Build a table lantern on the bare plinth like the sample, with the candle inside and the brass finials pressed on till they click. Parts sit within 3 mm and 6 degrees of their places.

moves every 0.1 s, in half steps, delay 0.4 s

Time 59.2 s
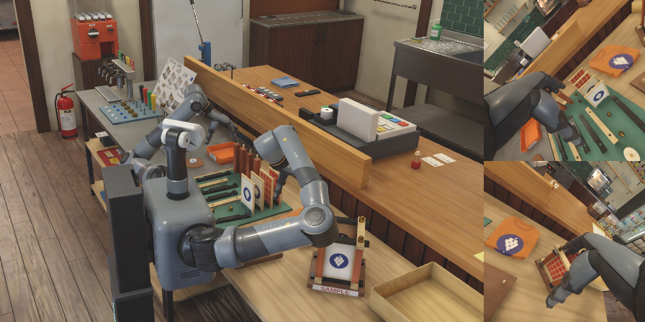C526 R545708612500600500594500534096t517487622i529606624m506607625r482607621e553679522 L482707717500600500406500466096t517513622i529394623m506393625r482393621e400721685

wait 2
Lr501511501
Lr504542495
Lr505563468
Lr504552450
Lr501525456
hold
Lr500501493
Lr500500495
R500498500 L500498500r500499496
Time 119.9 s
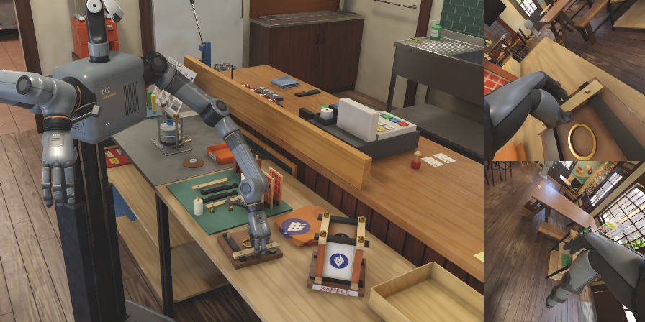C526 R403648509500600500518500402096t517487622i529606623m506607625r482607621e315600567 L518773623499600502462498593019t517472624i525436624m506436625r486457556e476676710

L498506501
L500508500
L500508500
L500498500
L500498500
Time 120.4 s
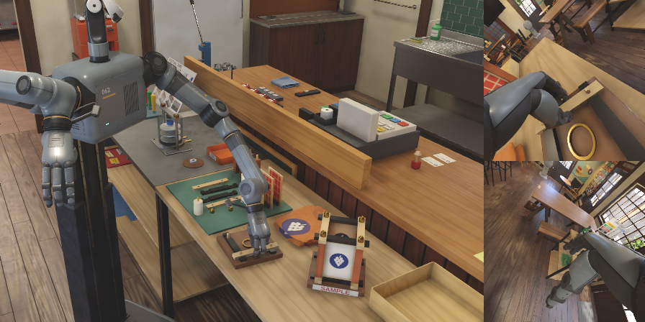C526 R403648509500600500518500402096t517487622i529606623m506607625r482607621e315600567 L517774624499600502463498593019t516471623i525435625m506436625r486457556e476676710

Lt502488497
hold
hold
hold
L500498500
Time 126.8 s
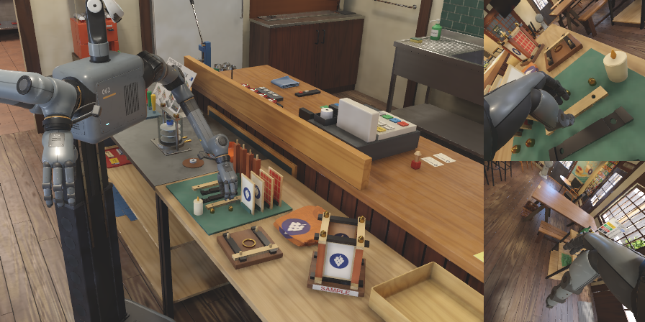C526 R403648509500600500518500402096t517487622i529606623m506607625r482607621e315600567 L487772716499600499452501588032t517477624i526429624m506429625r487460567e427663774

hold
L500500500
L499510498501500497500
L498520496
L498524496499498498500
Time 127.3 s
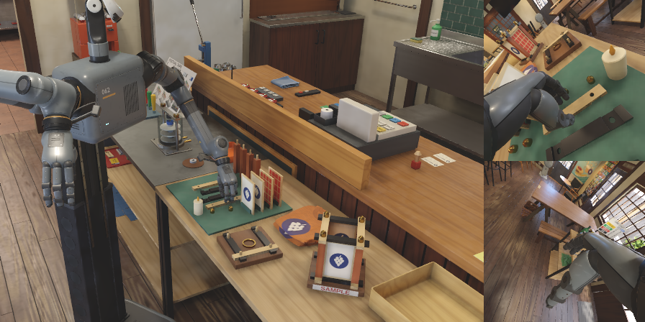C526 R403648509500600500518500402096t517487622i529606623m506607625r482607621e315600567 L487774717499600499452501588032t517477624i526429624m506429625r487460567e427664774

L499520498
L499510498
L500502500
hold
hold
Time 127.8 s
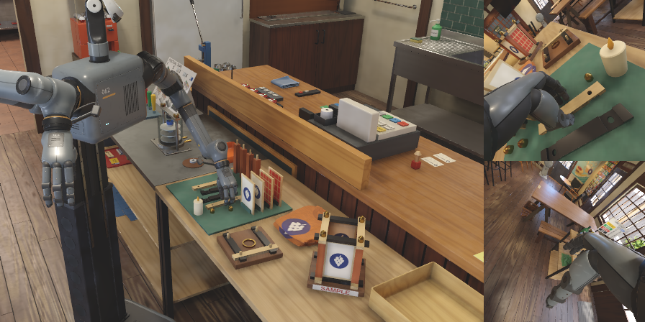C526 R403648509500600500518500402096t517487622i529606623m506607625r482607621e315600567 L487778716501600499451501587032t517477624i526429624m506429625r487460567e426668772

Lt500495500i500504500m500505500
hold
Lt500495500i500504500m500505500
Lt500496500i500504500m500505500
Lt500496500i500504500m500505500
Lt500499500i500499500m500501500
Lt500495499i500501500m500501499r500500499
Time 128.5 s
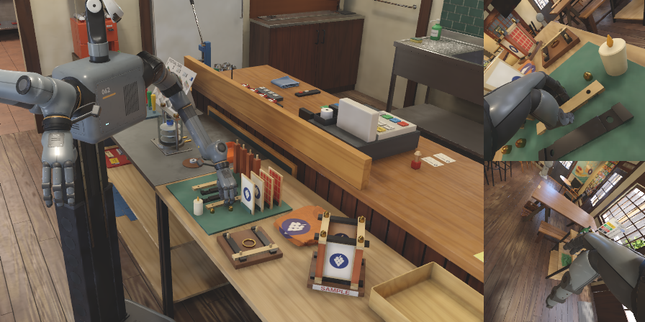C526 R403648509500600500518500402096t517487622i529606623m506607625r482607621e315600567 L487779716501600499451501587024t517473624i525433624m506433625r487460567e425669771

Lt501491497i500503499m500503498r500500497
Lt501489497i500505499m500505498
Lr500500497
Lt500490498i500506499m500506498r500500497
Lr500500497
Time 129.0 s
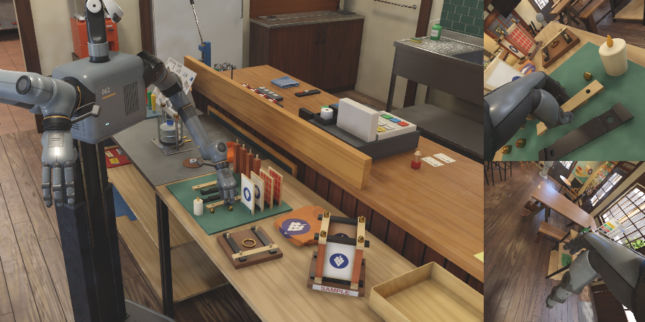C526 R403648509500600500518500402096t517487622i529606623m506607625r482607621e315600567 L487779716501600499451501587022t517473624i525434625m506435625r487460567e425669771

Lr500500497
hold
Lt501489497r500500497
hold
hold
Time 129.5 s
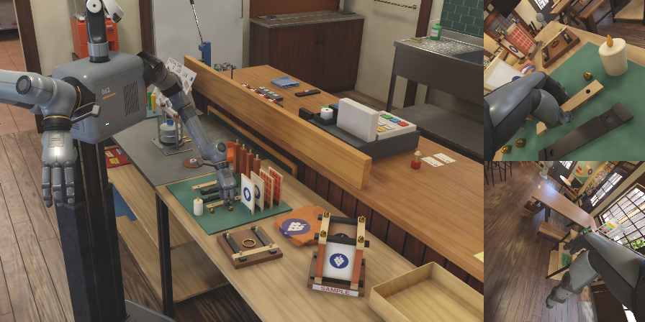C526 R403648509500600500518500402096t517487622i529606623m506607625r482607621e315600567 L487779716501600499451501587020t517471624i525435625m506436625r487460561e425669771

L500486500r500499498
L500466500
L500436500
L500414500r500498499
L500398500
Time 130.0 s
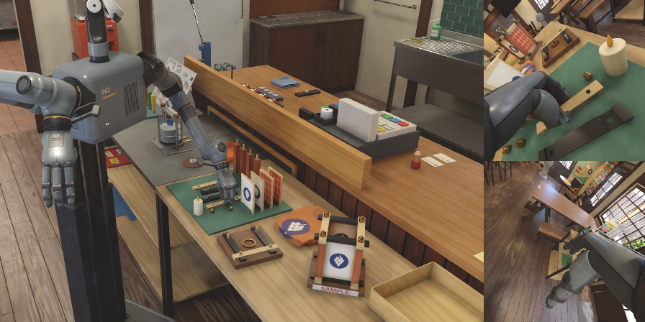C526 R403648509500600500518500402096t517487622i529606623m506607625r482607621e315600567 L487779716501600499451501587020t517471624i525435625m506436625r487460558e425669771

L498392496
L490392485500502500500
L481400469
L464428444501502502500
L450460424501504502500
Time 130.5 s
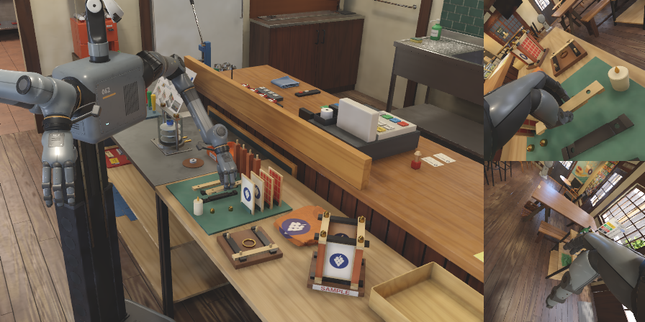C526 R403647509500600500518500402096t517487622i529606623m506607625r482607621e315600567 L487757716502600499451501587020t517471624i525435625m506436625r486457556e428651778

L451488419
L461506425500504500500
L471510432
L484510435e545532482
Re500500500 L491512436498504501500e529548486
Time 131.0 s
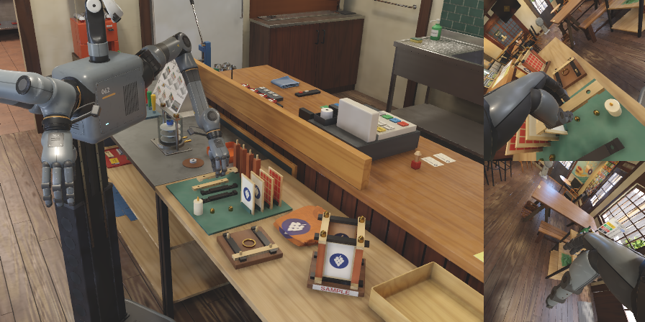C526 R402648509500600500518500402096t517487622i529606623m506607625r482607621e315600567 L478738703501600500453500588019t517471624i525435625m506436625r486457556e435628779

L493514432e524560486
L513516422500504500500t502490497e536570473
L536520409500506500500e550576460
L562520412500506500500
L579518421500506500500
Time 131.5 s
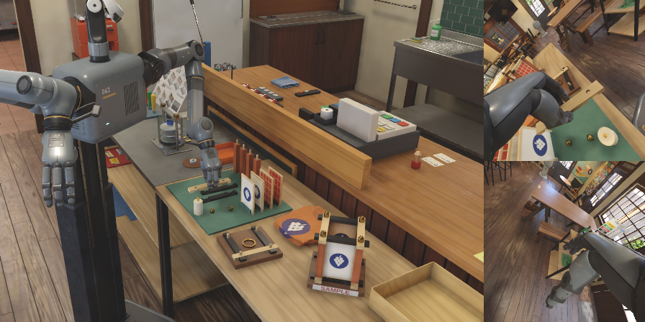C526 R403648509500600500518500402096t517487622i529606623m506607625r482607621e315600567 L472741684501600499456501590019t517471624i525435625m506436625r486457556e448634774

L590516434500506500500
L594516443
L592528455497502499500
L581544465499502498500
L552568479499502498500
